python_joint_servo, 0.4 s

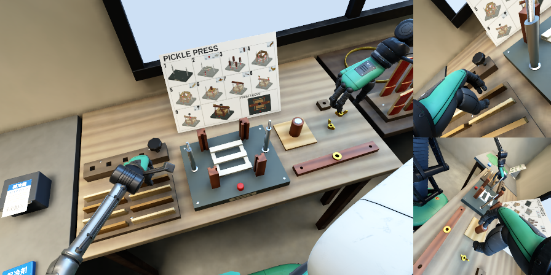R joints 106 61 -109 79 134 -76 -83, 494 -296 197, 0 0 -100, -4 100 0, 43, tips 15 18 125, 24 76 126, 6 76 126, -10 40 66, -22 39 60. L joints 51 74 -66 107 49 -48 45, 503 340 61, -1 1 -100, -100 -1 1, 19, tips 15 -30 124, 23 -64 125, 6 -64 125, -10 -40 66, -22 -39 60. Torso joints 306. Base. Camera 70 182 796, 59 -6 -81, -24 -97 -10
right.servo_j([1.847, 1.068, -1.897, 1.375, 2.346, -1.333, -1.447])
right.gripper.move(0.043)
right.move_thumb(0.015, 0.018, 0.125)
right.move_index(0.024, 0.076, 0.126)
right.move_middle(0.006, 0.076, 0.126)
right.move_ring(-0.010, 0.040, 0.066)
right.move_little(-0.022, 0.039, 0.060)
left.servo_j([0.893, 1.297, -1.148, 1.860, 0.852, -0.833, 0.778])
left.gripper.move(0.019)
left.move_thumb(0.015, -0.030, 0.124)
left.move_index(0.023, -0.064, 0.125)
left.move_middle(0.006, -0.064, 0.125)
left.move_ring(-0.010, -0.040, 0.066)
left.move_little(-0.022, -0.039, 0.060)
torso.move(0.306)
base.move(0.000, 0.000, 0.000)

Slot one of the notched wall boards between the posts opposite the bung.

right.move_little(-0.021, 0.039, 0.060)
left.servo_j([0.866, 1.272, -1.159, 1.830, 0.813, -0.803, 0.797])
left.gripper.move(0.020)
left.move_index(0.023, -0.065, 0.125)
left.move_ring(-0.010, -0.040, 0.065)
left.move_little(-0.021, -0.040, 0.060)
